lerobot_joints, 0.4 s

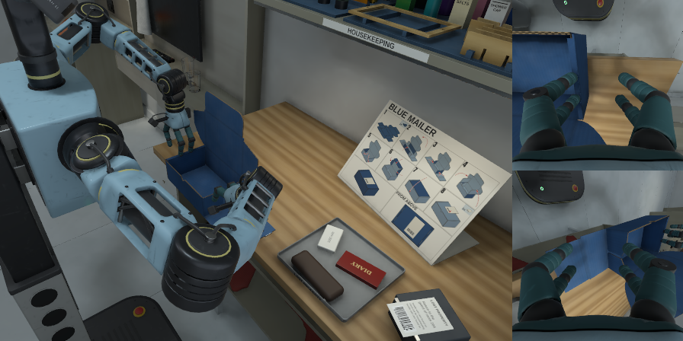R joints 107 90 -127 128 -68 54 120, 341 -216 959, 1 60 -80, 10 79 60, 67, tips 19 -41 131, 19 42 131, -19 41 131, -19 -42 131. L joints 109 45 -124 119 -87 62 160, 399 148 940, 0 -6 -100, -1 100 -6, 55, tips 19 36 131, 19 -35 131, -19 -35 131, -19 36 131. Torso joints 744. Base. Camera -59 -806 1642, 51 61 -61, 79 -61 4
{"right_j1.pos": 107.0, "right_j2.pos": 90.5, "right_j3.pos": -126.8, "right_j4.pos": 128.1, "right_j5.pos": -68.2, "right_j6.pos": 54.0, "right_j7.pos": 119.7, "right_grip.pos": 60, "right_thumb_x.pos": 19.0, "right_thumb_y.pos": -41.4, "right_thumb_z.pos": 131.2, "right_index_x.pos": 18.6, "right_index_y.pos": 41.9, "right_index_z.pos": 131.0, "right_middle_x.pos": -18.6, "right_middle_y.pos": 41.0, "right_middle_z.pos": 130.7, "right_ring_x.pos": -18.6, "right_ring_y.pos": -41.6, "right_ring_z.pos": 130.9, "left_j1.pos": 108.9, "left_j2.pos": 44.7, "left_j3.pos": -124.5, "left_j4.pos": 119.0, "left_j5.pos": -86.9, "left_j6.pos": 62.2, "left_j7.pos": 160.0, "left_grip.pos": 49, "left_thumb_x.pos": 18.8, "left_thumb_y.pos": 35.9, "left_thumb_z.pos": 131.2, "left_index_x.pos": 18.6, "left_index_y.pos": -35.4, "left_index_z.pos": 131.2, "left_middle_x.pos": -18.6, "left_middle_y.pos": -35.3, "left_middle_z.pos": 131.2, "left_ring_x.pos": -18.6, "left_ring_y.pos": 35.7, "left_ring_z.pos": 131.0, "t1.pos": 744.3, "forward.pos": 0.0, "left.pos": 0.0, "turn_left.pos": 0.0}

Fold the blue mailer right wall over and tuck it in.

{"right_j1.pos": 87.1, "right_j2.pos": 104.7, "right_j3.pos": -128.7, "right_j4.pos": 116.2, "right_j5.pos": -35.1, "right_j6.pos": 53.2, "right_j7.pos": 78.2, "right_grip.pos": 60, "right_thumb_x.pos": 19.0, "right_thumb_y.pos": -41.6, "right_thumb_z.pos": 131.2, "right_index_x.pos": 18.6, "right_index_y.pos": 42.1, "right_index_z.pos": 130.8, "right_middle_x.pos": -18.6, "right_middle_y.pos": 42.0, "right_middle_z.pos": 130.7, "right_ring_x.pos": -18.6, "right_ring_y.pos": -41.6, "right_ring_z.pos": 130.9, "left_j1.pos": 108.4, "left_j2.pos": 43.4, "left_j3.pos": -125.0, "left_j4.pos": 118.3, "left_j5.pos": -87.6, "left_j6.pos": 62.6, "left_j7.pos": 160.9, "left_grip.pos": 50, "left_thumb_x.pos": 18.7, "left_thumb_y.pos": 35.9, "left_thumb_z.pos": 131.2, "left_index_x.pos": 18.6, "left_index_y.pos": -36.7, "left_index_z.pos": 132.5, "left_middle_x.pos": -18.6, "left_middle_y.pos": -36.8, "left_middle_z.pos": 132.1, "left_ring_x.pos": -18.6, "left_ring_y.pos": 35.6, "left_ring_z.pos": 131.0, "t1.pos": 745.6, "forward.pos": 0.1, "left.pos": 0.1, "turn_left.pos": 0.0}
